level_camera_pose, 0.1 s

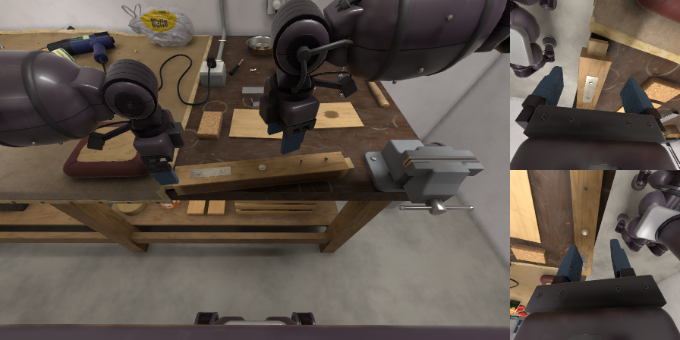R 56 282 293, 0 100 1, 40 1 -92, 47. L -188 352 289, 1 100 1, -12 -1 99, 94. Camera 456, 0 80 60, 100 0 0
R514571323500600501540501408047 L453588322501600501488499599094

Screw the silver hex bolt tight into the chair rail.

R514570323500600500540500408047 L453584322501600501488499599094
